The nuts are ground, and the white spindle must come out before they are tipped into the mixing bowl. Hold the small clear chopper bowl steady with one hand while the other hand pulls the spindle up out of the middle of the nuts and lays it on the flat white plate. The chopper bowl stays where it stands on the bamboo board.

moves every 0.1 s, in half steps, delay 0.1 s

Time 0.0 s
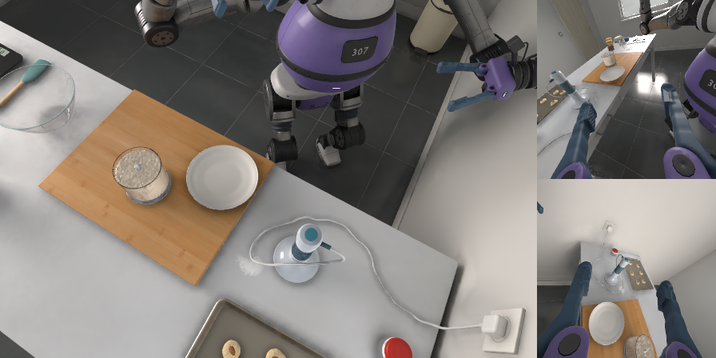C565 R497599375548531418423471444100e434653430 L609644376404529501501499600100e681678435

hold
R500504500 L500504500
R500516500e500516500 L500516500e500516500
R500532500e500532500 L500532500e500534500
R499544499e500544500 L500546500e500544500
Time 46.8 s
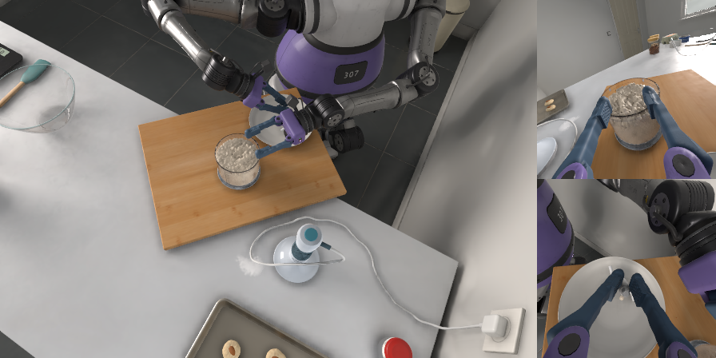C565 R523690393585552493492500400010e428656461 L498679355410513458457500590049e619682414

hold
hold
hold
hold
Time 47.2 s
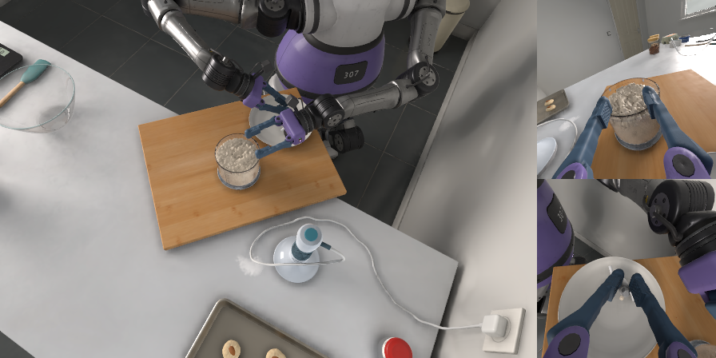C565 R523690393585552493492500400010e428656461 L498679355410513458457500590049e619682414

hold
hold
hold
hold
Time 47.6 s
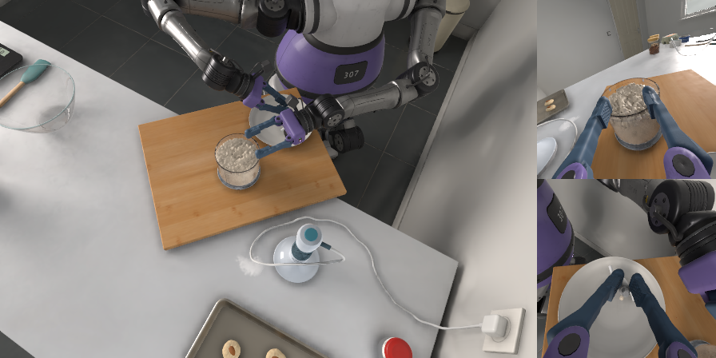C565 R523690393585552493492500400010e428656461 L498679355410513458457500590049e619682414

hold
hold
R497508500497492503500
R493510498494486505500
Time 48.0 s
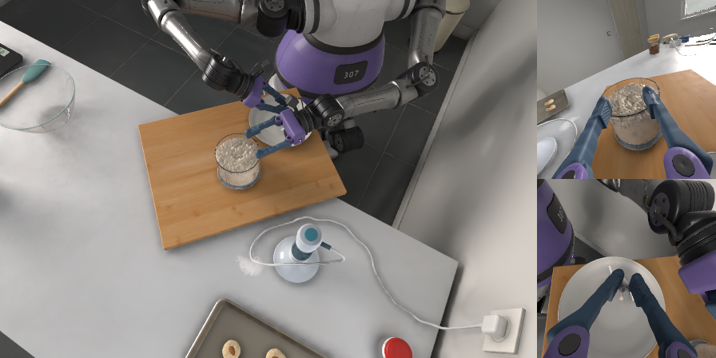C565 R522690393585552494494498400010e428656460 L498679354410513458457500590049e619682414

R490510498490480507500
R487512498486476508500
R486514497481476509500
R485516495478476509500
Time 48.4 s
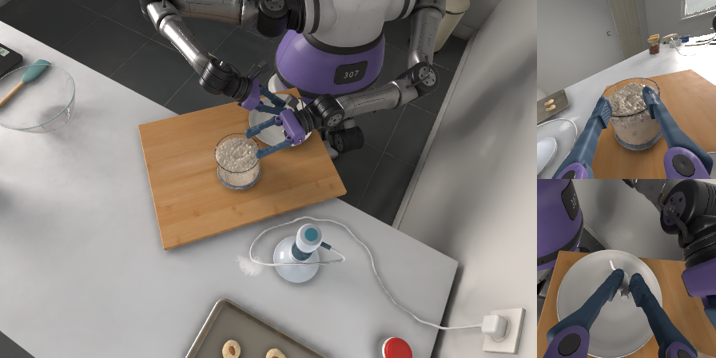C565 R520691393583556501509490401010e428657458 L498679355410513458457500590049e619682414

R485518495477478508500
R486518497477482508500e500508497
R487516495474486507500e500508506
R493510495483492502500
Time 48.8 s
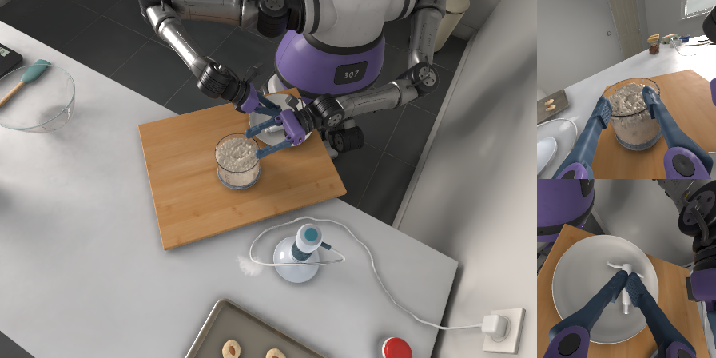C565 R517695392579561503525473407000e428658456 L498679354410513458457500590049e619682414

R497504497494498500500
R499502499
hold
L499502499500500500500
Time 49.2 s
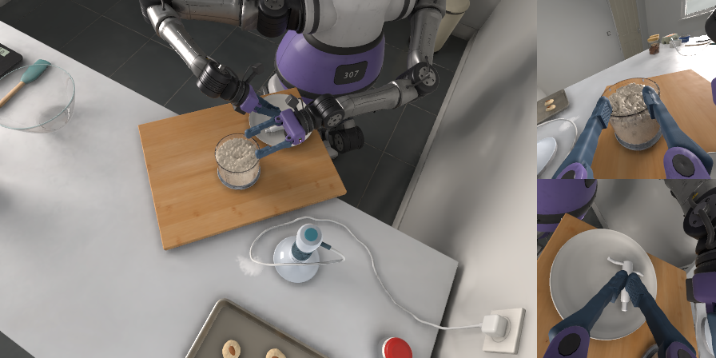C565 R517696392579562502527468409000e428659457 L498679354410513458457500590049e619682414

hold
hold
hold
hold
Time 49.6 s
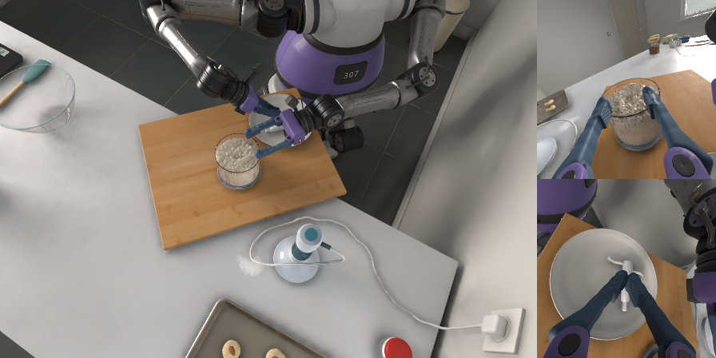C565 R516696392579562502527468409000e428659457 L498679354410512458457500590050e619682414

hold
hold
hold
hold
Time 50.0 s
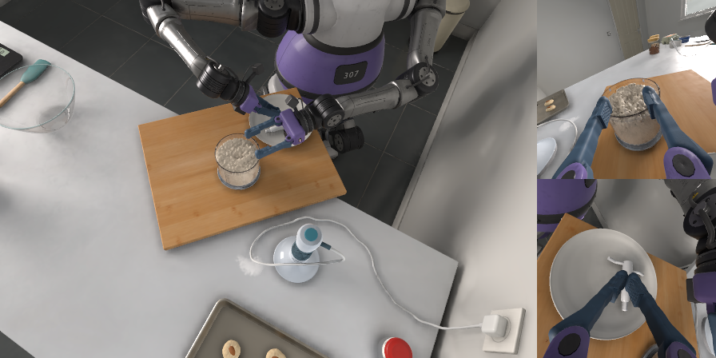C565 R516696392579562502527468409000e428659457 L498679354410512458457500590050e619682414

hold
hold
hold
hold
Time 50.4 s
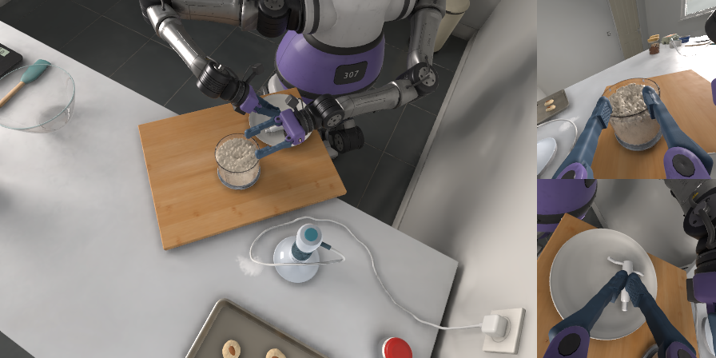C565 R516696392579562502527468409000e428659457 L498679354410512458457500590050e619682414

hold
hold
hold
hold
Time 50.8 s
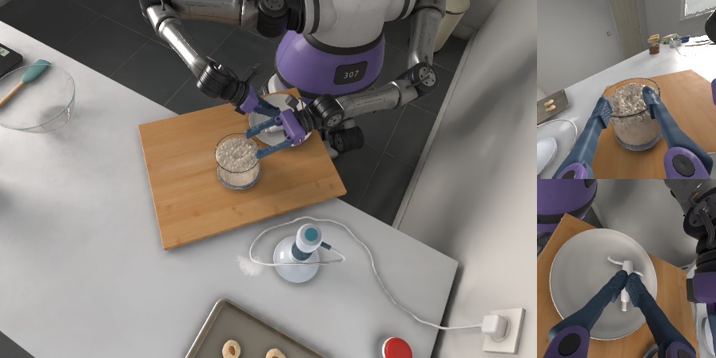C565 R516696392579562502527468409000e428659457 L498679354410512458457500590050e619682414

hold
hold
hold
hold
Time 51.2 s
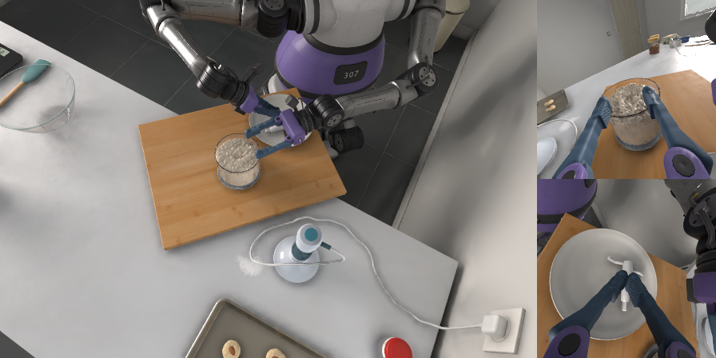C565 R516696392579562502527468409000e428659457 L498679354410512458457500590050e619682414

hold
hold
hold
hold
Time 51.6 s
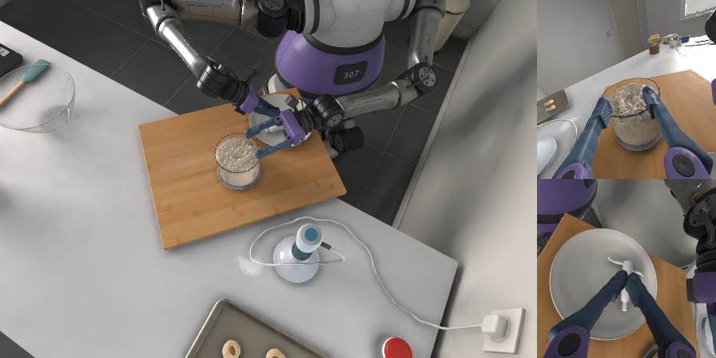C565 R516696392579562502527468409000e428659457 L498679354410512458457500590050e619682414

hold
hold
hold
hold
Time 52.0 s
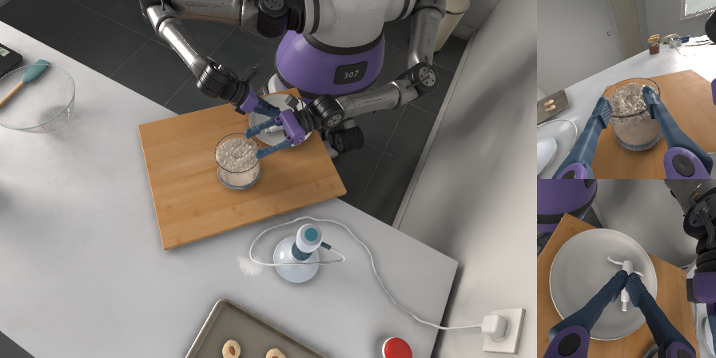C565 R516696392579562502527468409000e428659457 L498679354410512458457500590050e619682414

hold
hold
hold
hold
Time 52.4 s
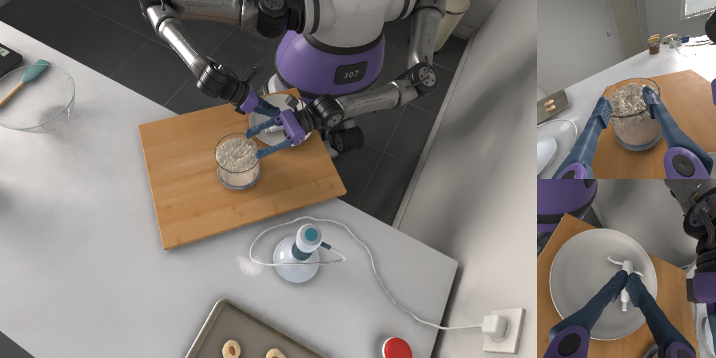C565 R516696392579562502527468409000e428659457 L498679354410512458457500590050e619682414

hold
hold
hold
hold
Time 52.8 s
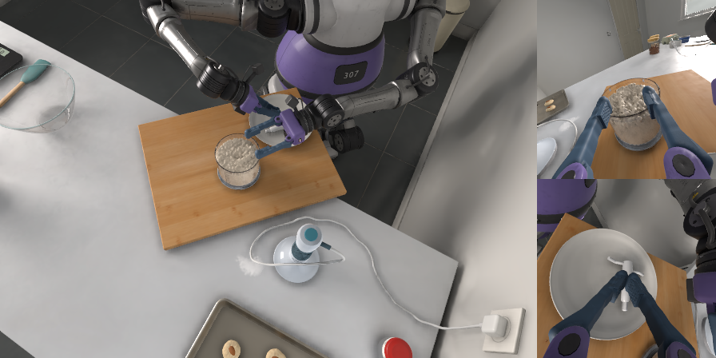C565 R516696392579562502527468409000e428659457 L498679354410512458457500590050e619682414

hold
hold
hold
hold
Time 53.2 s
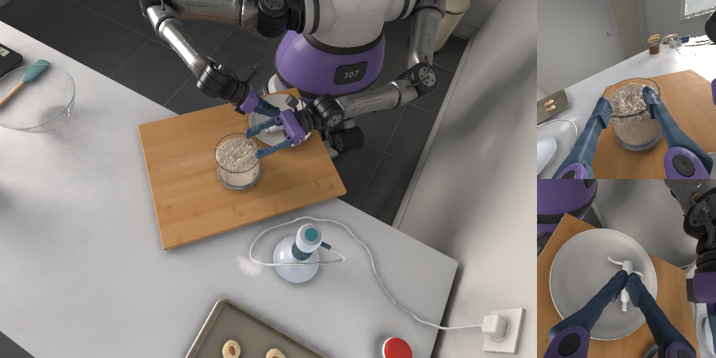C565 R516696392579562502527468409000e428659457 L498679354410512458457500590050e619682414

hold
hold
hold
hold
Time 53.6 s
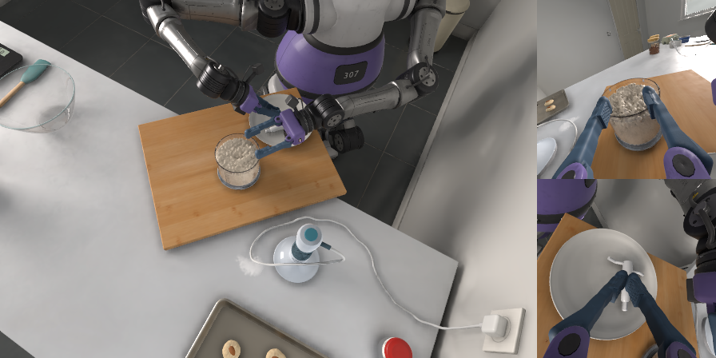C565 R516696392579562502527468409000e428659457 L498679354410512458457500590050e619682414

hold
hold
hold
hold
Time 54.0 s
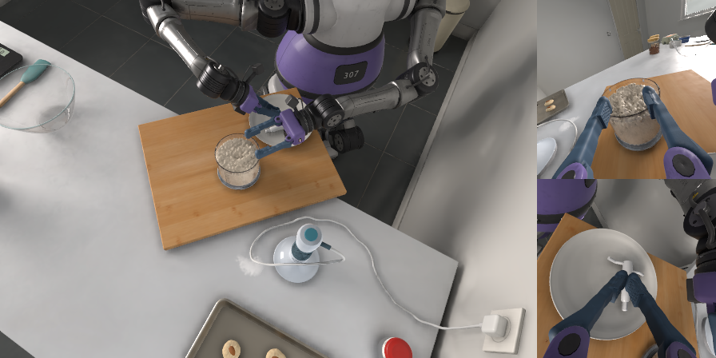C565 R516696392579562502527468409000e428659457 L498679354410512458457500590050e619682414

hold
hold
hold
hold
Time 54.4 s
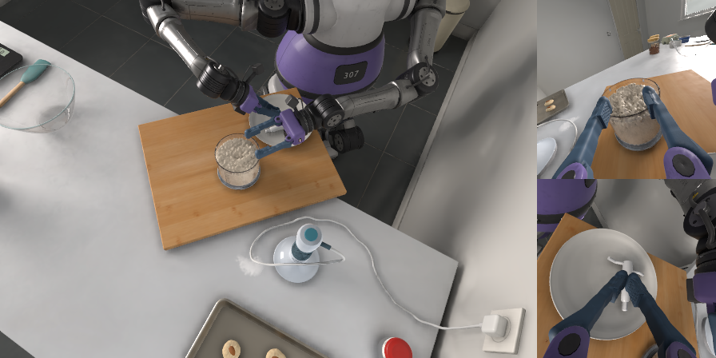C565 R516696392579562502527468409000e428659457 L498679354410512458457500590050e619682414

hold
hold
hold
hold
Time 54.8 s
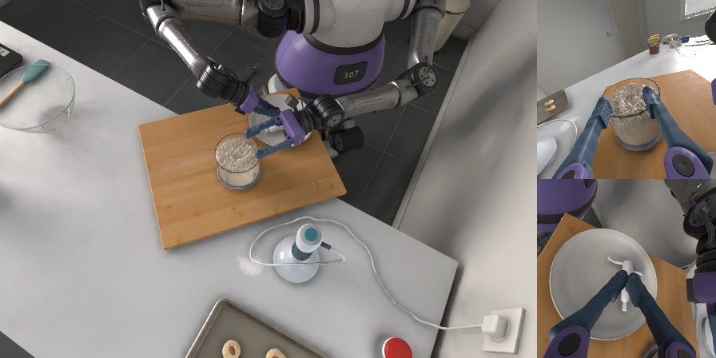C565 R516696392579562502527468409000e428659457 L498679354410512458457500590050e619682414

hold
hold
hold
hold
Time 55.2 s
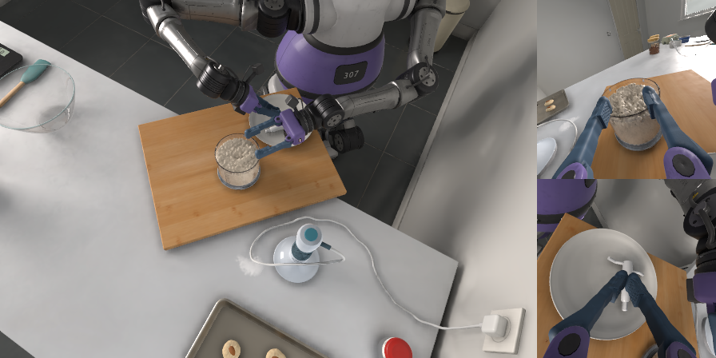C565 R516696392579562502527468409000e428659457 L498679354410512458457500590050e619682414

hold
R499498499 L500500500
R499488499e500488500 L500490500e500488500
R500472500e500472500 L500472500e500470500
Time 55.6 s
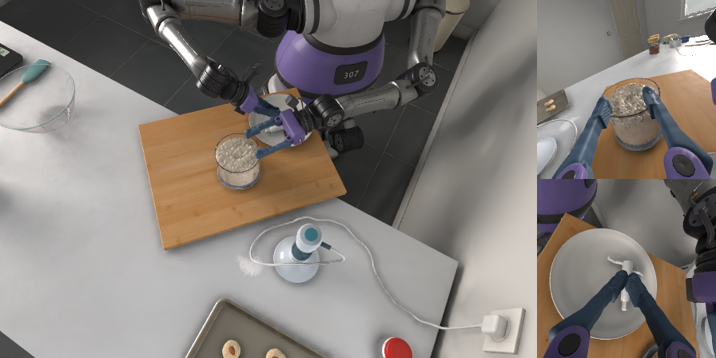C565 R516695392579562502527469409000e428659457 L498679354410513458457500590050e619682414

R501458501e500458500 L500456500e500458500
R501450501e500458500 L500450500e501454499
R500454500e500464500 L500454500e501458499
R500462500e500466500 L500462500e500464500
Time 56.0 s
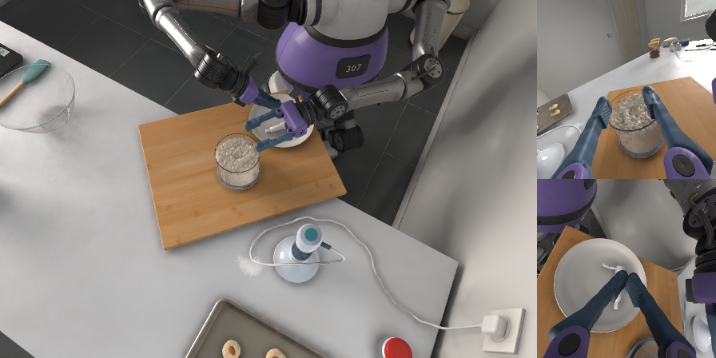C565 R516685392579562502527468409000e428651457 L498669354410513458457500590050e619673414

R500466500e500464500 L500466500e500466500
R500466500e500466500 L500466500e500466500
R500468500e500468500 L500468500e500468500
R500478500e499468499 L500478500e501472501
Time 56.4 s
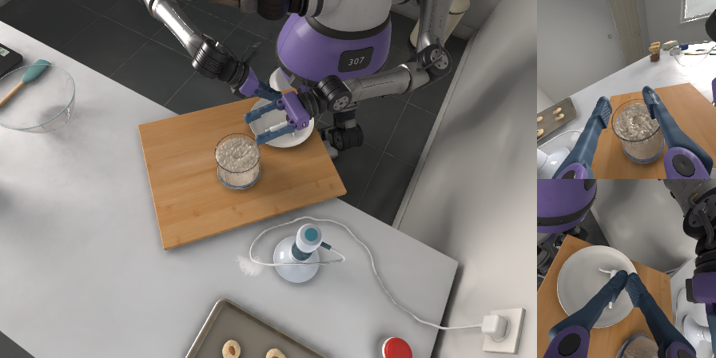C565 R516677392579562502527468409000e428643457 L498661354410513458457500590050e619665414

Re499478501
hold
hold
L500498500
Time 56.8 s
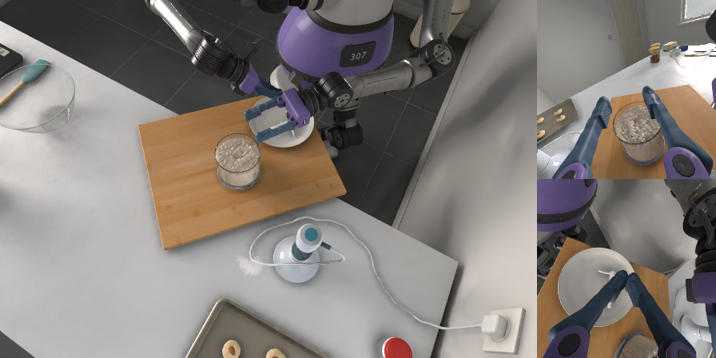C565 R516676392579562502527469409000e428638457 L498660354410513458457500590050e619661414

hold
hold
hold
R486496494504508502500 L514504503500502497497
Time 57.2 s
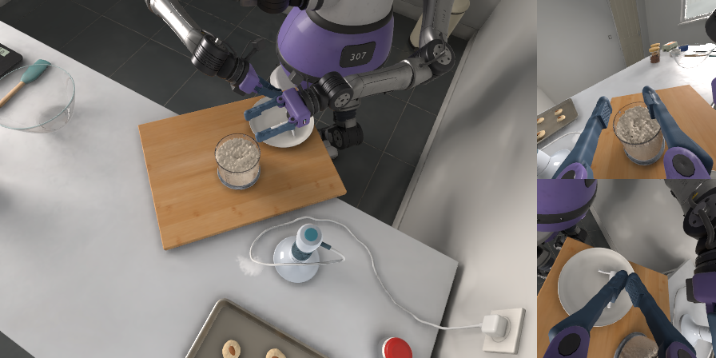C565 R516676392579562502527468409000e428639457 L498659354410513458457500590050e619662414

R471492486507518502500 L531510510503502494490
R457488480510524505500 L552516518505504490500
R449486477511530506500 L568520524505506487484
R446486477514532506500 L582524527506506483500
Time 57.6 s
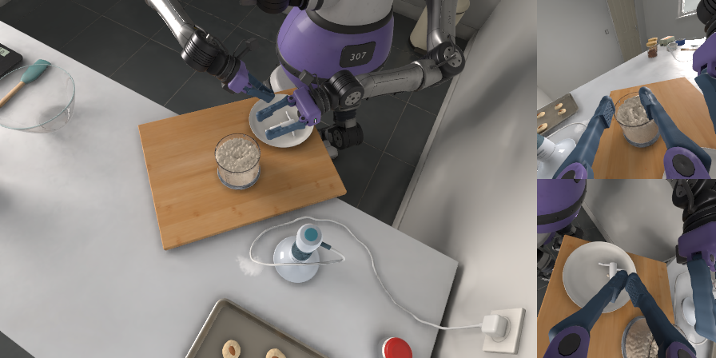C565 R507673388576564492510476404000e428637463 L509663358410520461460500592030e631663412

R446486477514532506500 L591528531508506482490
R444486475514532506500 L595530532508508482500
R446488477514532506500 L595532532508508482492
R444488475514534506500 L593536534509508481500e589482514
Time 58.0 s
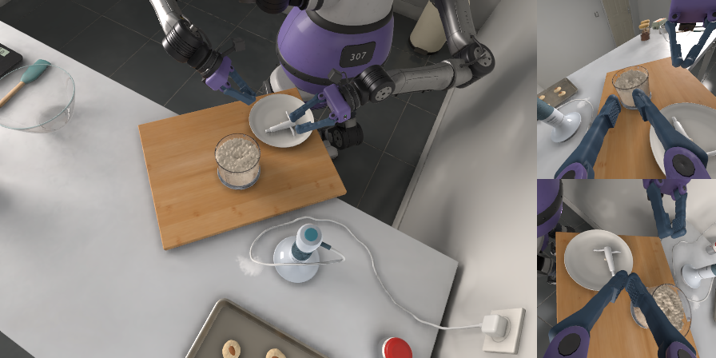C565 R495670382570569481487486402000e429634468 L530669365412534466464501593012e652662414

R445486472511534506500 L589544532508510479496e581482518
R445488469511532506500 L581558529509510478500
R445490467513532505500 L572570528509508478493
R445492461510534505500 L563582527508506476500
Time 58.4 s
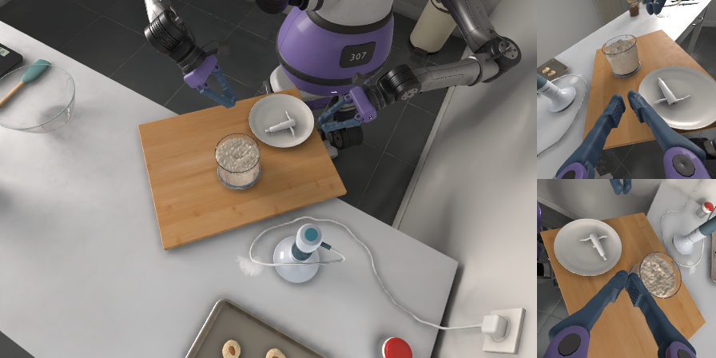C565 R484668376562573472466493406000e429631469 L546679371416547473469500595002e664660417

R447492457510534505500 L553588522507506478500
R447496451508534503500 L536588516505506482500
R446498444508534503500 L519580509505504487500
R447500437506536503500 L506564503
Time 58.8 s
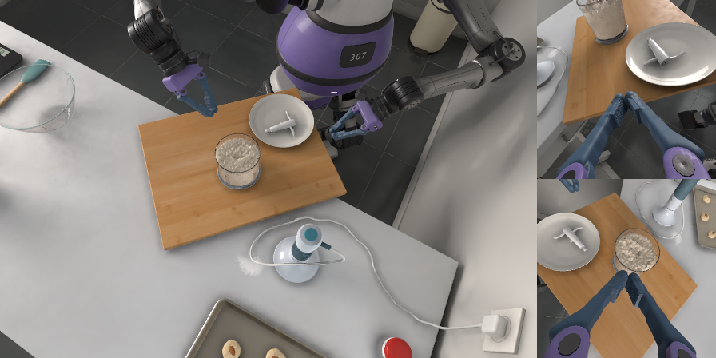C565 R470666365550578462440500420000e430628464 L556700375423561479473500596000e671665421

R449502430503536503500e496510457 L497550500
R451504420501536501500e496514449 L492536497
R450506413501536501500e500512441 L486524494
R451508412501536501500e501520436 L479514492
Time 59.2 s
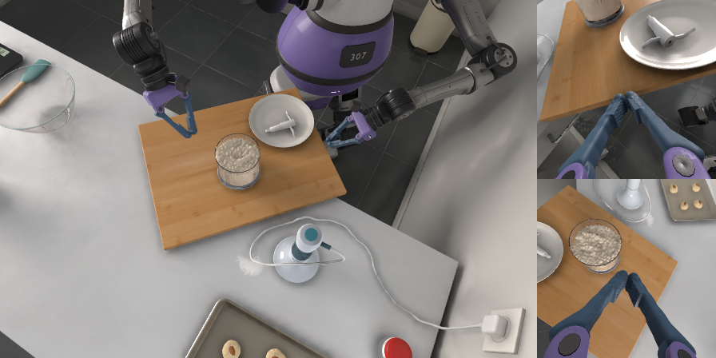C565 R459667347537580452420501440000e429630453 L555709375424561479473500596000e669669421

R453508410499536501500e503530435 L472504488
R453508410499536501500 L463500480499498501500
R451512409499536501500 L450500475
R453520407499536501500 L446500474500496503500
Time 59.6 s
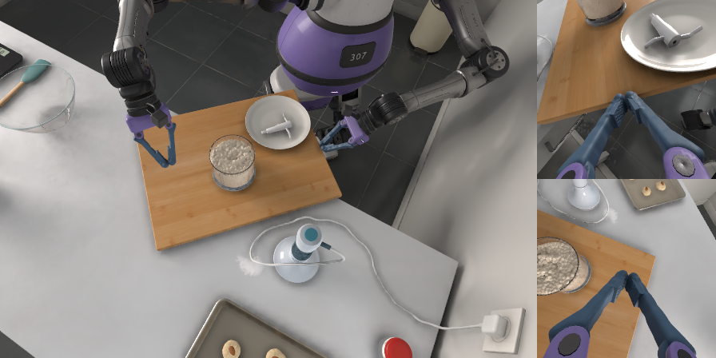C565 R449669327523580444407501463000e431639437 L548709371424561478472500596000e661670418

R458526411500534503500 L446500477
R465530418500532503500 L447500478500498503500
R472532425499528501500 L447500478498496504500
R476536430499524501500 L446500479
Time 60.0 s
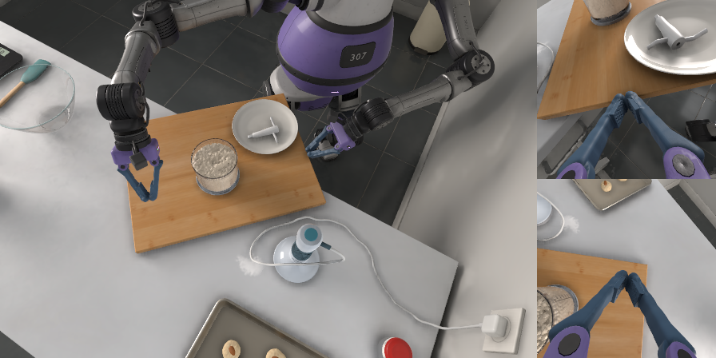C565 R441675309509580441401501486000e437651420 L537709365423559476470500595000e650671416

R480540431499522501500 L446500482500496503500
R484544433500522503500 L448500485500496503500
R484546436498522504500 L454500488
R486544437497520503500 L461500490499498501500
